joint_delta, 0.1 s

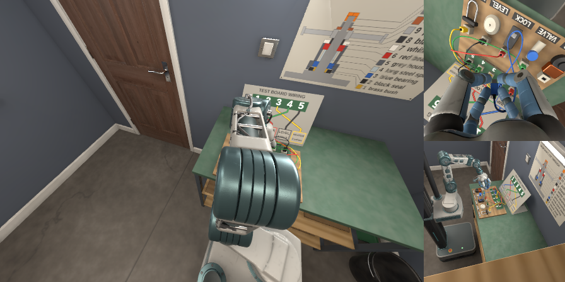R joints -78 68 -7 122 27 46 -86, 447 108 194, 31 -27 -91, 32 93 -17, 25, tips 0 -21 157, 21 0 158, 0 23 157, -22 0 158. Torso joints 560. Base. Head 20 52. Camera 11 188 705, 58 21 -79, 33 -94 0

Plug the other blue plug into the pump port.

R434526513487438513687486t500500500i500500500m500489496r511500496 B500500500
